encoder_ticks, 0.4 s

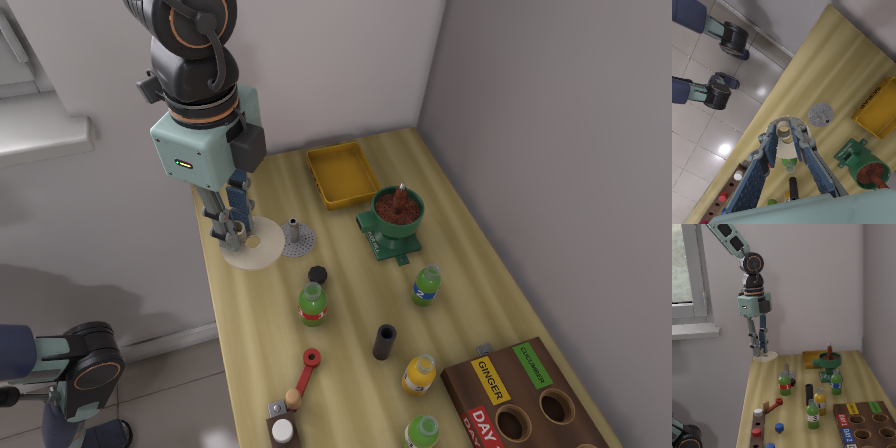R joints 11 29 13 117 -11 35 60, 458 -4 127, 1 -1 -100, 77 64 0, 23. Torso joints 301. Camera 393 -346 571, 32 52 -79, 88 -48 4
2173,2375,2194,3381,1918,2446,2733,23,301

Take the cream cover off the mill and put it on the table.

2130,2499,2142,3387,1883,2315,2765,1,301
